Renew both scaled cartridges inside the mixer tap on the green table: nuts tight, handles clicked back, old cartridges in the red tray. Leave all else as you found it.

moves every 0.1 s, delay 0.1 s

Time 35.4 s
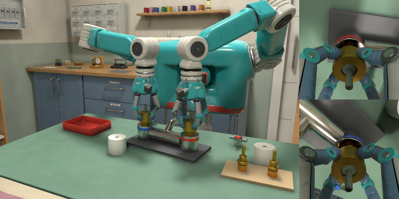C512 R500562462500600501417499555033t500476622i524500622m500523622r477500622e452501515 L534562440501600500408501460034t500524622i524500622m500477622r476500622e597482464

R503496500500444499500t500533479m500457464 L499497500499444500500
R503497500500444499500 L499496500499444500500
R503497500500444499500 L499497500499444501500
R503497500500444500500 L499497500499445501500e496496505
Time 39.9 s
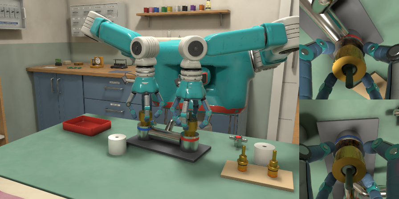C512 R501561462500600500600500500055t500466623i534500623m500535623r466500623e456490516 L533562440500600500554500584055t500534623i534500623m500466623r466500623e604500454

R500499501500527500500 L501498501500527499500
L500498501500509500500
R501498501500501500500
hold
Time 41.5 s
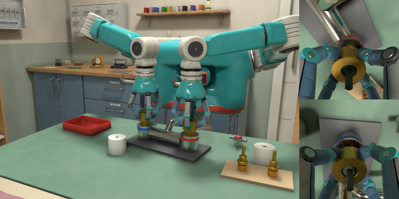C512 R501561462500600500594500533034t500477622i524500622m500524622r476500622e455492516 L534562440500600500523500597034t500523622i524500622m500476622r476500622e604499454

R501496501500444499500i459500468 L501495500499444500500
R501496501500444500500 L500495500499444500500e497490504
R501496502500444500500 L501496500499444501500e497489504
R501496502500444499500 L501496500499445501500e497489504
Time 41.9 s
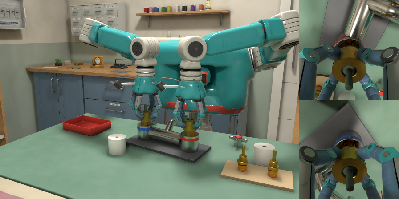C512 R501561462500600500538500592034t500477622i524500622m500524622r476500622e453496515 L534562440501600500443500582034t500523622i524500622m500476622r476500622e603496455

R501496502500444499500 L501496500500445500500
R501496502500444500500 L501496500499444500500
R501496502500445500500 L501496501499444501500
R501496501500444499500e499503500 L501496501499444501500
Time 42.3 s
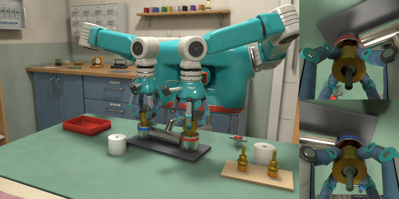C512 R501561462500600500457500590034t500477622i524500622m500524622r476500622e452500515 L534562440501600500401500513034t500523622i524500622m500476622r476500622e602492457

R501496501500444499500 L501496501500444500500
R500496501500444499500 L501496501500444500500e494488507
R500496501500444500500 L501496501499444500500
R500496501500444500500 L501496501499444500500
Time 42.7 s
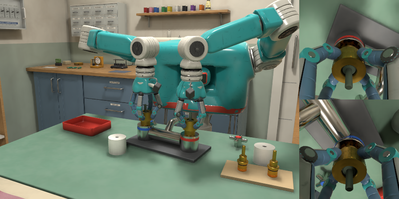C512 R501561462501600500404500528034t500477622i524500622m500524622r476500622e451502515 L534562440500600501424501435034t500523622i524500622m500476622r476500622e601488459

R500496501500444500500 L501496501500444500500
R500496501500445499500 L500496501500445500500
R500496501500445500500 L500496501499445500500
R501496501500444500500 L500496501499444500500e492487511
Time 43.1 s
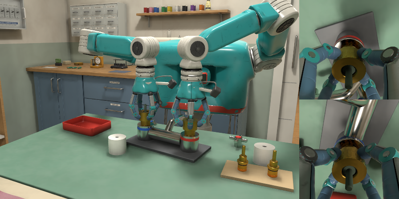C512 R501561462500600500415501448034t500477622i524500622m500524622r476500622e451505514 L534562440500600501497501400034t500523622i524500622m500476622r476500622e598484462

R501496501500444500500 L500496501499444500500e491487512
R501496501500444499500 L500496501500444500500e490489511
R501496500500445499500 L500496501500445501500
R501496500500448500500 L500496501499449500500
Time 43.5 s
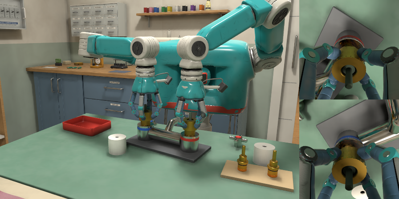C512 R501561462501600500482500402034t500477622i524500622m500524622r476500622e450508514 L534562440500600501573500431034t500523622i524500622m500476622r477500622e595479466

R501496500499455500500e501501499 L500496501499455500500
R501497500499472500500e500499500 L500496501500473500500
L500496501500491500500
hold
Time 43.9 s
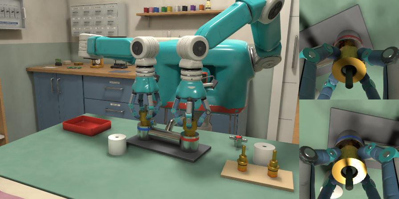C512 R501561462500600500535500406034t500477622i524500622m500524622r476500622e450509514 L534562440501600500597500478034t500523622i524500622m500476622r476500622e591476470

hold
R501497500500499500500t500524486i466499478m500466477r534499478 L500496501500499500500t500476486i466501478m500534478r533501479
R501497500500500500500t500509497i487500495m500486495r513500495 Lt500491496i487500495m500513495r513500495
R501497500500507500500t500499500i501500500m500501500r499500500 L500496501500507500500t500501500i501500500m500499500r499500500
R501497501500518500500t500498500i502500500m500502500r498500500 L500497501500518500500t500502500i502500500m500498500r498500500
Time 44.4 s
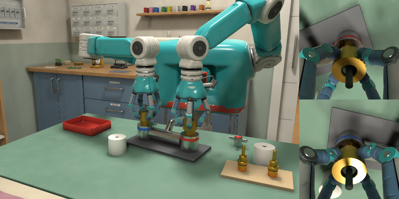C512 R501561462500600500536500407035t500476622i524500622m500524622r476500622e450509514 L534562440500600500598500479035t500524622i524500622m500476622r476500622e591476470

R501498501500534500500t500498500i502500500m500503500r498500500 L501497501500534500500t500502500i502500500m500497500r498500500
R500499501500548500500t500497500i503500500m500504500r497500500 L501499501500548500500t500503500i503500500m500496500r497500500
R500499501500555501500t500493500i506500500m500506500r493500500 L501500501500554500500t500507500i507500500m500494500r493500500
R500499501500556501500t500493500i506500500m500506500r493500500e502493500 L501499501500555499500i507500500m500494500
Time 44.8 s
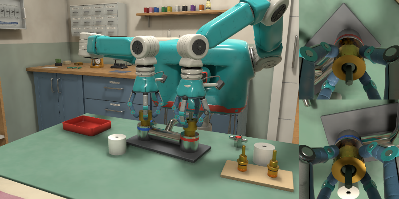C512 R501561462501600500489500401042t500472622i527500622m500528622r472500623e450508514 L534561440500600500577500436042t500528622i528500623m500472622r473500622e594478467

R501499501500555500500t500496501i505500501 L501499501500555499500t500504501m500495501r495500501
R500498501500556500500m500503501r498500501 L501499501500555500500
R500498501500556500500 L500498501500555500500
R501499501500556500500i501500500 L501499501500556499500r499500500
